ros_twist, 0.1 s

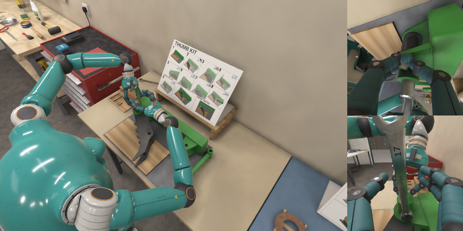R 468 102 218, 6 100 1, 100 -6 4, 59, tips 0 -41 149, 12 35 148, -12 35 148. L 474 169 125, -27 -42 -87, 92 -37 -11, 0, tips 0 11 144, 12 5 141, -12 -14 147. Base. Camera 63 -511 900, 48 45 -75, 68 -73 0

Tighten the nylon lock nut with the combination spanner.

right_twist: {linear: {x: -0.014, y: 0.002, z: 0.003}, angular: {x: -0.02, y: -0.12, z: 0.23}}
right_gripper: {position: 0.049}
right_thumb: {thumb_x: 0.000, thumb_y: 0.023, thumb_z: -0.006}
right_index: {index_x: 0.000, index_y: -0.012, index_z: -0.002}
right_middle: {middle_x: 0.000, middle_y: -0.012, middle_z: -0.002}
left_twist: {linear: {x: 0.000, y: 0.000, z: 0.000}, angular: {x: 0.00, y: 0.00, z: 0.00}}
left_gripper: {position: 0.000}
left_thumb: {thumb_x: 0.000, thumb_y: 0.000, thumb_z: 0.000}
left_index: {index_x: 0.000, index_y: 0.000, index_z: 0.000}
left_middle: {middle_x: 0.000, middle_y: 0.000, middle_z: 0.000}
cmd_vel: {linear: {x: 0.000, y: 0.000}, angular: {z: 0.00}}
